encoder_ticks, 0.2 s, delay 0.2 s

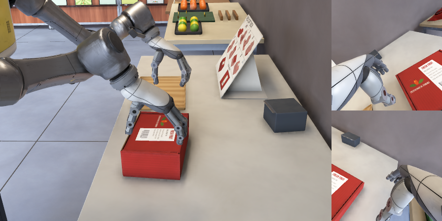R joints 54 70 -72 131 38 -67 91, 577 -232 205, -6 15 -99, 99 -10 -7, 104, tips 9 -10 133, 25 110 136, 6 113 135, -11 113 132. L joints 30 33 -35 123 26 -91 53, 596 139 190, -3 -12 -99, -99 10 2, 71, tips 11 -7 134, 25 -94 135, 7 -95 135, -11 -95 131. Torso joints 810. Base. Camera 653 -1010 627, -6 90 -43, 100 5 -3
2657,2849,1234,3534,2480,1283,3086,104,9,-10,133,25,110,136,6,113,135,-11,113,132,2390,2422,1646,3449,2338,1007,2652,71,11,-7,134,25,-94,135,7,-95,135,-11,-95,131,810,0,0,2048

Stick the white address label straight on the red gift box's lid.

2657,2849,1234,3534,2480,1282,3086,103,9,-11,133,25,113,135,7,113,136,-11,113,132,2373,2467,1698,3454,2382,1036,2617,71,12,-7,134,25,-95,135,7,-95,135,-11,-95,132,810,0,0,2048
